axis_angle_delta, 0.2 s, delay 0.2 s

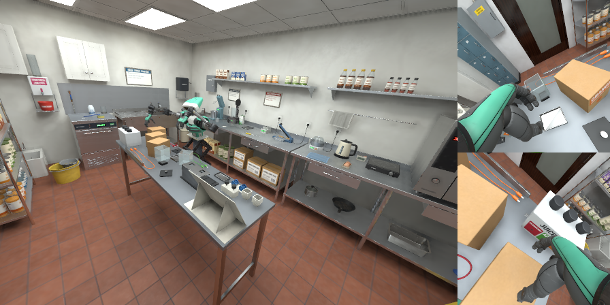R 519 -276 1083, -32 -1 -95, 95 3 -32, 90, tips 15 -6 124, 24 99 125, 7 99 126, -10 40 66, -21 39 60. L 472 375 1195, 2 -13 -99, -99 -17 0, 31, tips 15 -24 124, 24 -69 126, 6 -69 125, -10 -40 66, -22 -39 60. Base. Camera 1372 1922 1679, -68 -62 -38, -70 71 9

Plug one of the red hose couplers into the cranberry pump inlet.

right position: -0.9 2.9 1.5; rotation: 0.60 -0.80 0.08 6.8; gripper: 6.3; thumb: 0.0 1.5 0.0; index: 0.0 -1.5 0.0; middle: 0.0 -1.5 0.0; ring: 0.0 0.0 0.0; little: 0.0 0.0 0.0
left position: 0.0 0.0 0.0; gripper: 3.1; thumb: 0.0 0.1 0.0; index: 0.0 0.0 0.0; middle: 0.0 0.0 0.0; ring: 0.0 0.0 0.0; little: 0.0 0.0 0.0
base: 0.0 0.0 0.0
